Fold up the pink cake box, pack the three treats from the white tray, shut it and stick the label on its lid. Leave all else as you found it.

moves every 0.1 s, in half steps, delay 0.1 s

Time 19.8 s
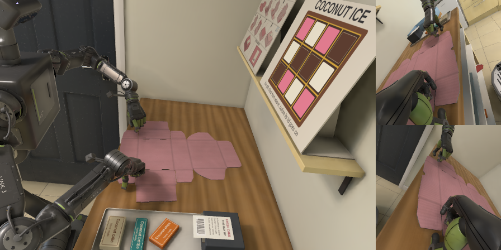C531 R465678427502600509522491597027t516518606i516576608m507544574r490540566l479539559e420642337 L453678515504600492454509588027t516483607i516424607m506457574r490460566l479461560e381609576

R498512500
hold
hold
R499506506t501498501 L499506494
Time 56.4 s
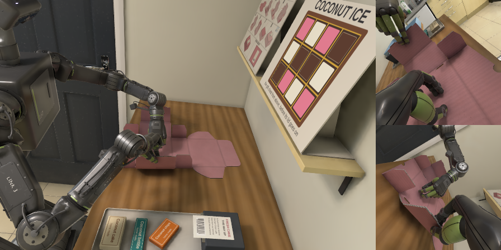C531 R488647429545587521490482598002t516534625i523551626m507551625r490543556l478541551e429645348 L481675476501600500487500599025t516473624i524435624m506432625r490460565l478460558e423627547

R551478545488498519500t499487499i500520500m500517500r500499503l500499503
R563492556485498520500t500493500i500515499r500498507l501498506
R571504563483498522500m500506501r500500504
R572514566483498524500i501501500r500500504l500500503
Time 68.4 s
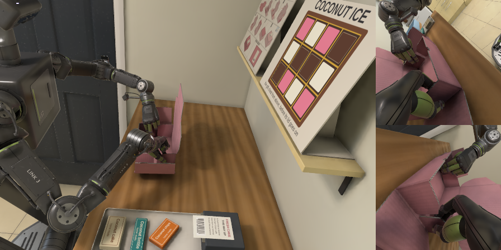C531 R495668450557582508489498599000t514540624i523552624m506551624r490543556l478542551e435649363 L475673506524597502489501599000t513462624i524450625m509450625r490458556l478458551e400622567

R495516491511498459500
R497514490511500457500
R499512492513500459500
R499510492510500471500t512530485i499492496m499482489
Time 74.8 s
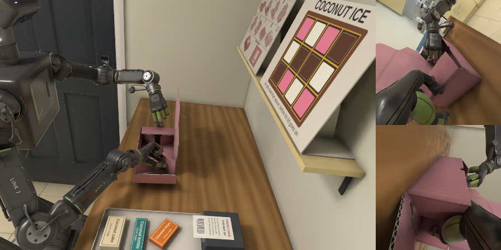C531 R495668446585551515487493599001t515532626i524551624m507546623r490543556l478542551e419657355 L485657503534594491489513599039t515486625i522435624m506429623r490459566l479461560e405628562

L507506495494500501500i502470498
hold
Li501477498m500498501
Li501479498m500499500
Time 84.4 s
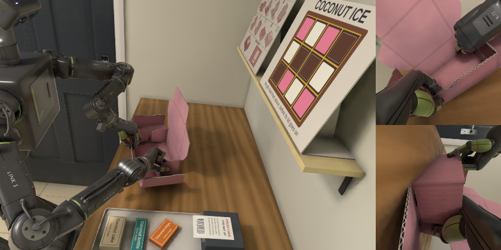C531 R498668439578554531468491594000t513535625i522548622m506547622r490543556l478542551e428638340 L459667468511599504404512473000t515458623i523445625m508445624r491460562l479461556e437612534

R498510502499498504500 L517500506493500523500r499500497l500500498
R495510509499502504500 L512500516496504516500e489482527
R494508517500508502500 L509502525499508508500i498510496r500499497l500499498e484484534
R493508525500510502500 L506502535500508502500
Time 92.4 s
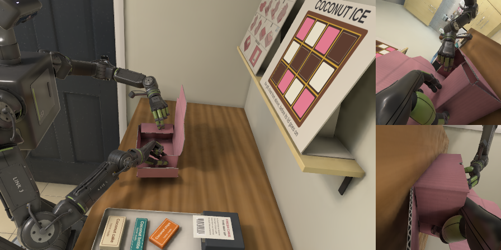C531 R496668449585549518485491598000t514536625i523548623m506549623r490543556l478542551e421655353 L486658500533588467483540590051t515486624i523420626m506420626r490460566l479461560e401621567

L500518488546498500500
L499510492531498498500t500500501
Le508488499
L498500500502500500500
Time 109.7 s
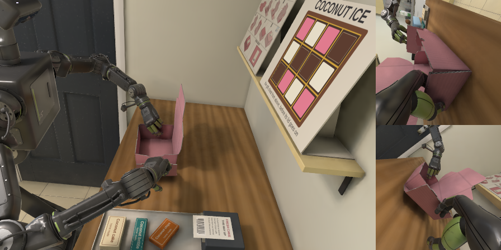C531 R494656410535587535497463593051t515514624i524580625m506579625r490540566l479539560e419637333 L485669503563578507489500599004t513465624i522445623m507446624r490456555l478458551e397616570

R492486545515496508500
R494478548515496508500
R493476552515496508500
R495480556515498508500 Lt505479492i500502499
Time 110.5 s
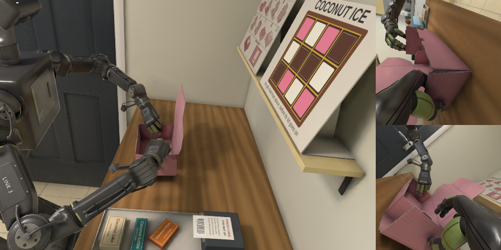C531 R491651433525580554498445583051t515513624i524579625m506579625r490540566l479539560e425645344 L485669503563578507489500599005t513465624i523445623m507446624r490456555l478458551e398616570

R493510556510500501500
R493516552t501503500
R496520548496500499500
R499520542482500498500t501503501
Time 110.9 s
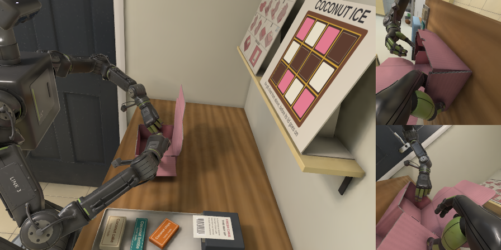C531 R490653444524578558498441581051t514514624i524579625m506579625r490540566l479539560e426649351 L485669503563578507489499599005t513465624i523445623m507446624r490456556l478458551e398616570

R501524536470500498500
R503526527478500501500
Rt503496501
Rt505494501
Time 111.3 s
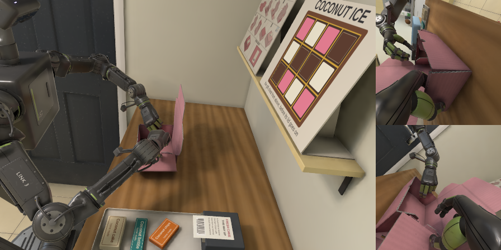C531 R490654449526586545498454589045t511519624i524579625m506579625r490540566l479539560e433645354 L485669503563578507489500599005t514465624i523445623m507446624r490456555l478458551e398616570

Rt506493501
R501518506500498502500t507492502
R499496504498498502500t507491502
R498470500496498501500t508490502
R495448489494498499500t507492501
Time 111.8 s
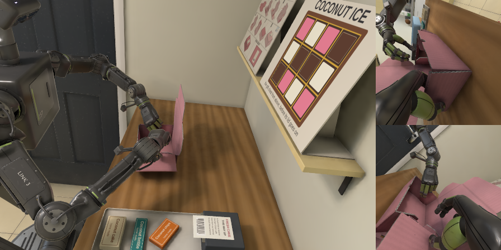C531 R491653449525586543497456590048t513516625i524579625m506579625r490540566l479539560e434645355 L485669503563578507489500599005t514465624i523445623m507446624r490456555l478458551e398616570

R497440475490498497500
R500450454482500496500t501500499
R504460436476502495500t499502499
R506476420477502493500t497504499 Lt505479492m498509495
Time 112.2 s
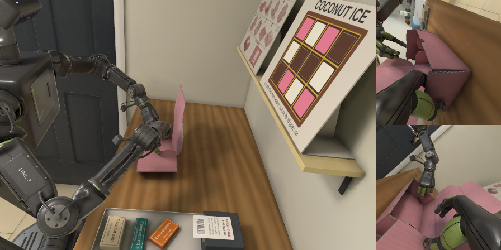C531 R491642442527590534496466594055t520509625i524579625m506579625r490540566l479539560e438635350 L485669503563578507489500599005t514465624i523445623m507446624r490456555l478458551e397616570

R507488412481502492500t496504499
R508504408489504491500t497503500e463476439
R505518412499502490500t498502500
R505534428507502491500
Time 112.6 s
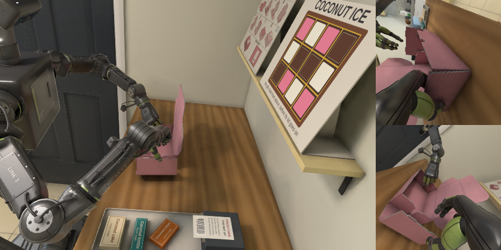C531 R492641426532592523496477597051t516513624i524579625m506579625r490540566l479539560e434630341 L485669503562578507489500599005t514465624i523445623m505446624r490456555l478458550e397616570

R505546448515502494500
R502558470519502496500
R500562482520502499500
R501542492514502500500
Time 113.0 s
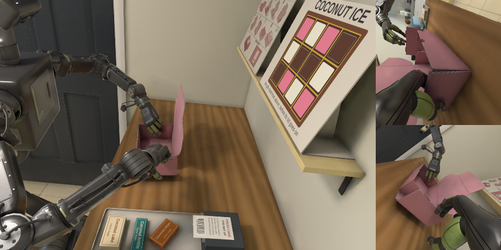C531 R493650414537587531496468595051t515514624i524579625m506579625r490540566l479539560e422634333 L485669503562578507489500599005t514465624i523445623m505446624r489456555l478458550e398616570

R500514498506500499500
hold
hold
R498516516512500502500
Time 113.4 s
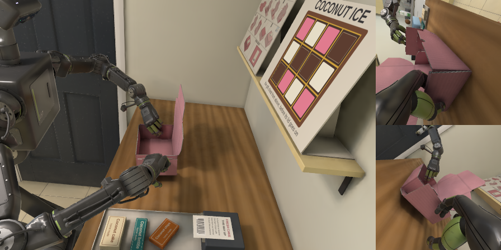C531 R494655413538585537496462592051t515514624i524579625m506579625r490540566l479539560e419637333 L485669503562578507489500599005t514465624i523445623m505446624r489456555l478458550e398616570

R498536532524498503500
R499544538531498506500
R499538540533496506500
R499530542539494511500
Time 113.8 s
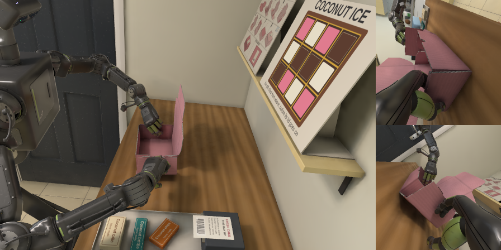C531 R493661419535579549496448586050t515514624i524579625m506579625r490540566l479539560e417645337 L485669503562578507489500599005t514465624i523445623m505446624r489456555l478458550e398616570

R496522548541492513500
R495508552541490511500
R493494552535492508500
R493480552524496505500
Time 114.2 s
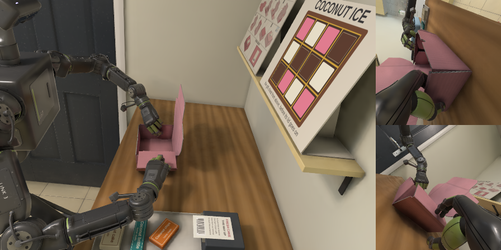C531 R492665429526564573497425566051t515514624i523580625m506579625r490540566l479539560e415656350 L485669503562578507489499599005t514465624i523445623m505446624r489456555l478458550e398616570

R494470548510498501500e512504520 Lt504479492i500501500m500508496
R496468548492498499500e523486497
R496472548476500499500
R494478546462500499500
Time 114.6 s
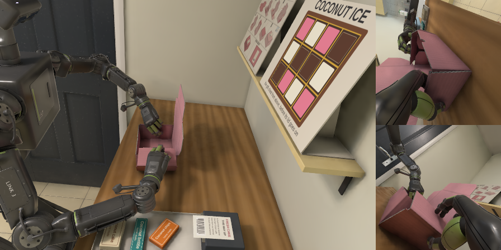C531 R491660440523558578497420560052t515513624i524580625m506579625r490540566l479539560e418658355 L485669503562578507489499599005t513465624i523444623m505446624r489456555l478458550e398616570

R494482544454500498500
R495490540450500498500
R496494532454500498500t501503500
R498496518472500498500i500499500
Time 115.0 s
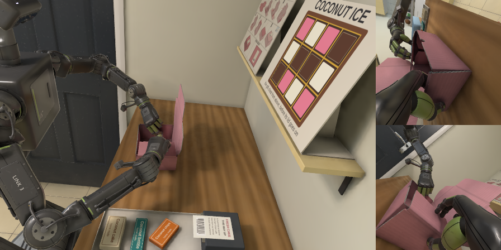C531 R490657448524579556496443582053t515512624i524580625m506579625r490540566l479539560e430647351 L485669503562578507489500599005t513465624i523444624m506446624r490456555l478458550e397616570

R499498504490500501500
Rt500503500
R498500498500500500500t500504500i500498500
hold
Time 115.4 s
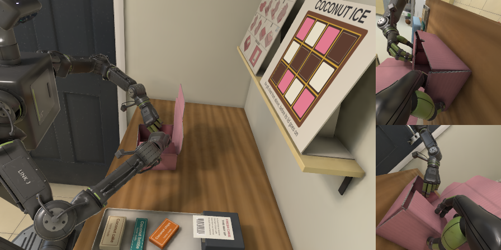C531 R491657450524586545496454589052t515513624i524580625m506579625r490540566l479539560e435642352 L485669503562578507489500599005t513465624i523444624m506446624r489456555l478458550e397616570

R498500502496500499500
R497506506480500497500
R497516512462502495500i499498500
R496520514453502492500
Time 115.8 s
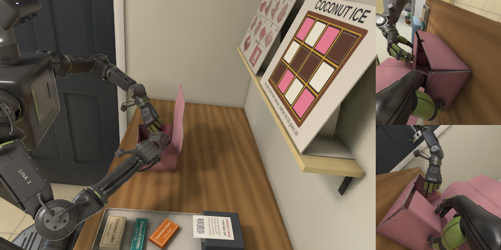C531 R490658450525588540496460591050t515514625i524580625m506579625r490540566l479539560e436641353 L485669503562578507489500599005t513465624i523444624m506446624r489456555l478458550e397616570

R498520512455502490500
R499512506471502492500
hold
Rt501501499i501500500
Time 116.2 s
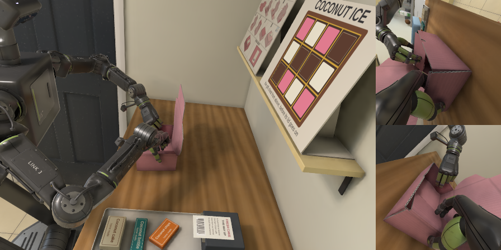C531 R490662451531594513496488599049t515515625i523578625m506579625r490540566l479539560e444635358 L485669503562578507489499599005t513465624i523444624m506446624r489456555l478458550e398616570

hold
R498500500498498500500m500495500
R496506499489492493500
R494512499480488483500t500500501m500495500
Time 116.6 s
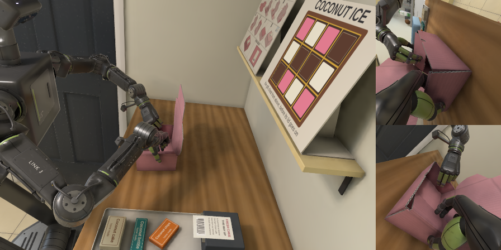C531 R490662451531594511495490599047t515516624i524579625m506577625r490540566l479539560e444635358 L485669503562578507489499599005t513465624i523444624m506446624r489456555l478458550e398616570

R496514498486490480500m500495500
R497510496496496481500m500495500
R497508492500500482500t500501500m501500500
R497506492501500480500t500506500i500497500m500500499r500500499l500500499
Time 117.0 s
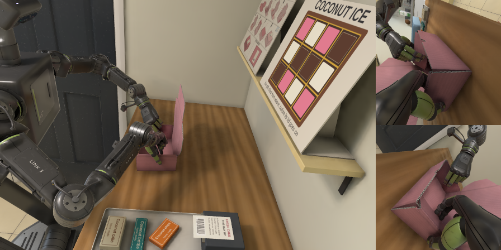C531 R490665450544590506489499599045t515515625i524579625m506572625r490540566l479539560e444634358 L485669503562578507489499599005t513465624i523444624m506446624r489456555l478458550e398616570

R497506494503500480500t500508499i499496500m500498499r500500497l500500497 Lt503479492i500502499
R499502494502500482500t500507499i499495500m500496499
R499502494502500484500t500506499i500494500m500496500r500500497l500500498
R499502494502500486500i500494499r500500497l500501498
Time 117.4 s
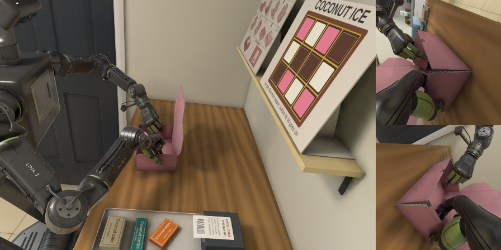C531 R490665449556583507489499599038t515521624i523578626m506571625r490540563l479539557e441637355 L485669503562578507489499599005t513465624i523445623m506446624r489456555l478458550e398616570

R499502494501500490500i500494499m500496500
R499500494501500494500t501504500i499493499m500496499r500501498l500501498
R501498494501500496500m500496499
R501498492t500504499
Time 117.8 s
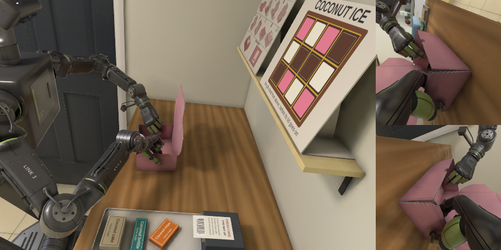C531 R490666448561579508488499599030t515525624i523574625m506568625r490541560l478541554e438638353 L485669503562578507489499599005t513465624i523445623m506446624r489456555l478458550e398616570

R501500494t500504499m500497499
R501502494i500495500m500496500
Rr500501499
Rt500503500i500495499m500496499
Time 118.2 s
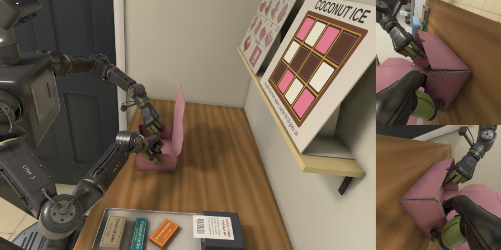C531 R490666448561579508488499599026t515529623i523572625m506567625r490541560l478541554e438638352 L485669503562578507489499599005t513465624i523445623m506446624r489456555l478458550e398616570

Rt500504500i500494499m500495499r499501498l500500499
Rt500505499i500494499m500494498l500500498
Rt501506499i499493499m499493498r500501498l500501498
Rt501506499i499493499r500501498
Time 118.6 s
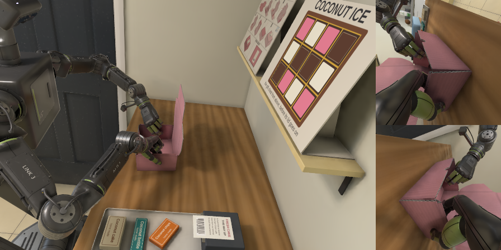C531 R490666448561579508488499599023t515530623i524570625m507565625r490542558l478541553e438638352 L485669503562578507489499599005t513465624i523445623m506446624r489456555l478458550e398616570

R501500496t501509498i499492499m499492498r500500499l501500500
R501504490t501511497i499491498m500492497r500499501l501499501
R502510488t501512497i499490498m500491497r500499502l501499502
R501518490t502512496i499489497m500489496r500499502
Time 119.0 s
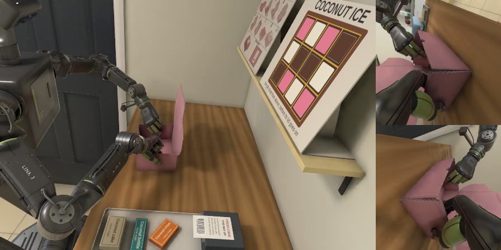C531 R490666447562578508488499599018t515533623i524569626m506565625r490542558l479541553e437638351 L485669503562578507489499599005t513465624i523444623m506446624r489456556l478458550e398616570

R501524492498502502500
R501528492t503512496i499490497m500489496r500500501
R501530494t504512496m500489496
R499534494t504513496
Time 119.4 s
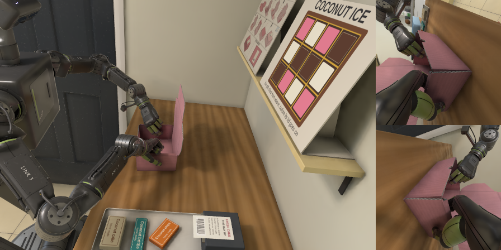C531 R490668447562578508489498599012t513535622i523564624m506561624r490542559l479541554e436639351 L485669503562578507489499599005t513465624i523444623m506446624r489456556l478458550e398616570

R499538494t503514495i499492498
R499544494t504516495i499492498m499490497
R499546494t504517494i499492498m499490496r500499500 L496512498
R499546494t504518493m499490496
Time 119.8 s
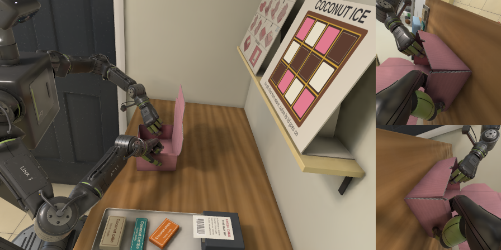C531 R491668447563577508489498599009t513535622i523561624m506559624r490543558l479541554e436639351 L485669503562578507489500599005t513465624i523444623m506446624r489456556l478458550e398616570

Rt504520493i499493498r500499501
hold
Rt505522492i499492497m500490496r501499501l500500499
hold
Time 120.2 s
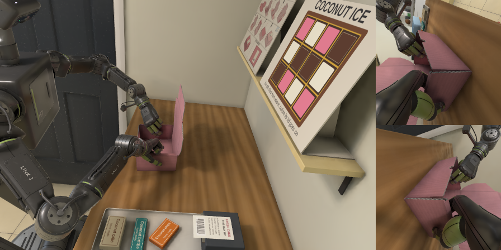C531 R491669447563577508489499599008t513535622i523559624m506558623r489544558l478541554e437639351 L485669503562578507489500599005t513465624i523444623m506446624r489456556l478458550e398616570

Rt505523490i499492497m500489495r501499500
Rt505524490
Rt505525489i498492497m499489495
Rt506526489i498491497r500498500
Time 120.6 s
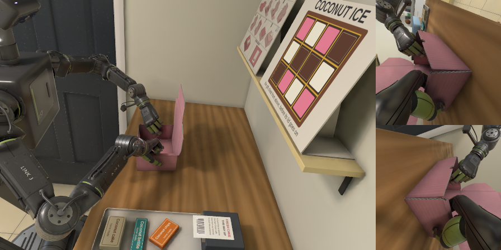C531 R491669447563577507489499599007t513536622i523558623m507557623r490544557l478541553e437639352 L485669503562578507489500599005t513465624i523444623m506446624r489456556l478458550e398616570

Rt506527488i498491496m498488494l500501499
hold
Rt506529487i499490496m499488494
Rt506530486m500487494r501499499
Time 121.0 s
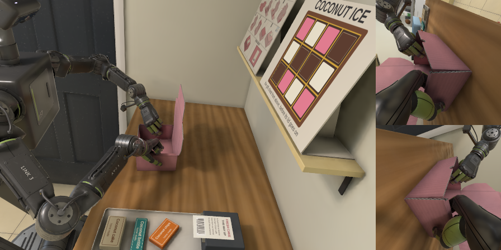C531 R491669447563578507489500599006t513536622i522558623m505557623r489544557l478541552e437639352 L485669503562578507489500599005t513465624i523444623m506446624r489456556l478458550e398616570

Rt507531485i499489496m500487493
hold
Rt507532484i498489495m499486493l501500499
Rt506530485i498490495m499487493
R499546494t505524490i499493497m500490495r500499499
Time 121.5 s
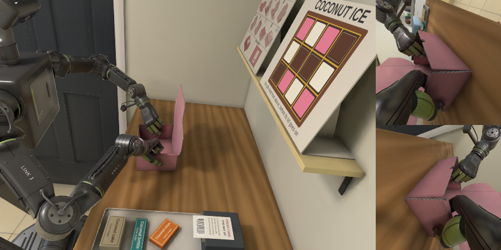C531 R491669447563578507489500599006t513536622i522557623m505556623r489545557l478541551e437639352 L485669503562578507489500599005t513465624i523444623m506446624r489456556l478458550e398616570

R499548494t505519493i500496499m501493497
Rt504516494i500498499m500494497
R499550492t504514495m500495498
Rt504513496i500499499m500496498
R497550492t504512497m500497499
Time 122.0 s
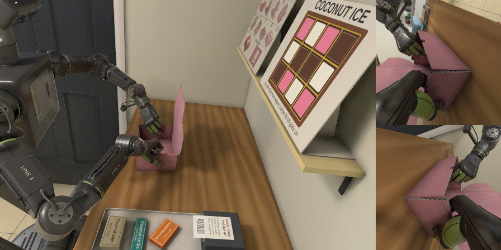C531 R491669447563577507489500599007t513535622i522557623m506556623r489545557l478541551e437639352 L485669503562578507489500599005t513465624i523444623m506445624r489456556l478458550e398616570

Ri500500501r501499499
Rt503512497
Rt503511497i500501500m500498499
Li499503499m500510495
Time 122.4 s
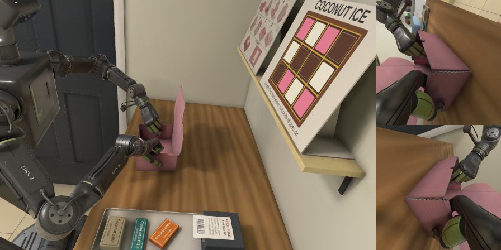C531 R491669447563577507489500599008t513533623i523558624m506555623r489544556l478541551e437640352 L485669503562578507489500599005t513465624i523444623m506445624r489456556l478458550e398616570

Rt503509498i500502500m500499500
R497550490t503508499i500502501m500500501
Rt503507499i500502501m500501501
R497550490t502507498
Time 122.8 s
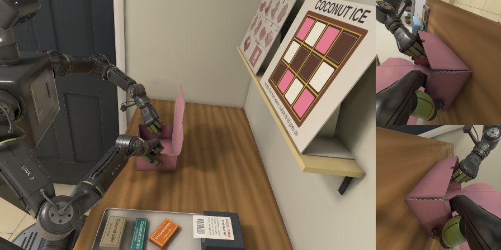C531 R491669447563577507489500599011t513532623i523559624m506556623r489544556l478541551e437640352 L485669503562578507489500599005t513465624i523444623m506446624r489456556l478458550e398616570

Rt502507498i500501500
Rt502506498
R496548487t502506499i500501500
Rm500501500
hold
R496546487t503512497i500498500m500498499r500499501l500500501
R497540492t504525491i499491497m499491496r501498502l500500502
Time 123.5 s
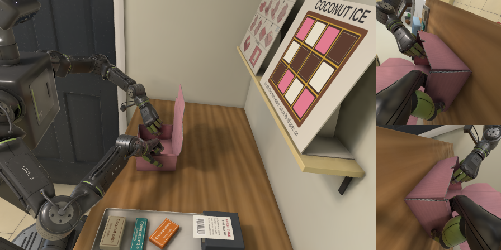C531 R491669448563577507489500599014t513531624i523561624m506557624r489544555l478541551e437640352 L484669503563578507489500599005t513465624i523444623m507446624r489456556l478458550e398616570

R497532494t506537482i498485494m499486492r501499502
R497524496m499487493r501499501l501500500
R497516496t506538481i499488495m499485492
R497510496
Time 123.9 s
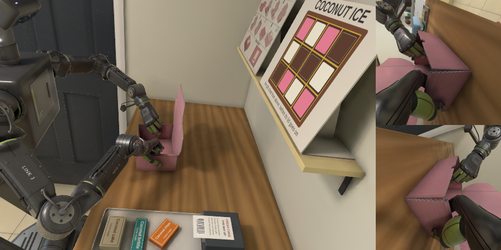C531 R491669447562578506489501599008t514533623i522556623m506555623r490544556l478541552e437640352 L484669503562578507489500599005t513465624i523445623m507446624r489456556l478458550e398616570

R497504496504498502500m500487493
Ri499493497m502489494r500499500
R498504498
hold
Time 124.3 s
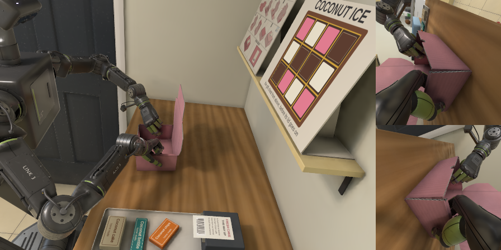C531 R491669447562578506488501599004t514534623i523553622m502552622r490544556l478541551e437639352 L485669503563578507489500599005t513465624i523445623m507446624r489456556l478458550e397616570

Rm502488493
R498506498
R498512498
R496520498
R496526498
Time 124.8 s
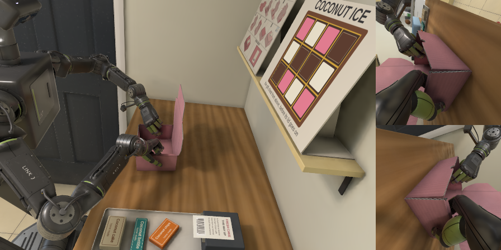C531 R491669447562578507488501599003t514534623i523553622m504553622r490544556l478541551e437639352 L484669503563578507489500599005t513465624i523445623m507446624r489456556l478458550e398616570

R496534498
R496540498
R496546498
hold
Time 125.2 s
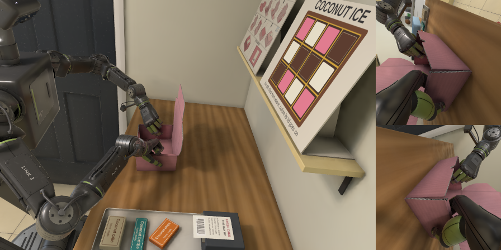C531 R491669447563577507488500599003t514534623i523552622m504552622r489544556l478541551e437640352 L484669503563578507489500599005t513465624i523445623m507446624r489456556l478458550e398616570

hold
R496546498 Lt504479492i500502500
R498548498t505531486i499495498m501492495
R496550498t505526489i499498499m501494497
Rt504523491i499500500m501496498
